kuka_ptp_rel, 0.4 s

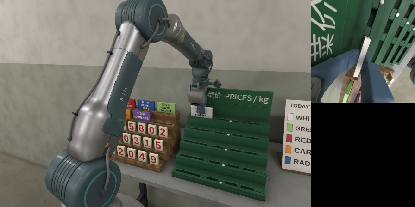R joints 12 30 88 2 53 -103, 646 -124 222, 15 0 -99, -99 1 -15, 11. Torso joints 138. Base. Camera -222 -318 593, 84 42 -35, 42 -90 -6

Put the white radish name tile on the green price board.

PTP_REL {A1 0.07, A2 0.27, A3 -0.18, A4 0.06, A5 0.21, A6 0.02}
GRIP(0.1)
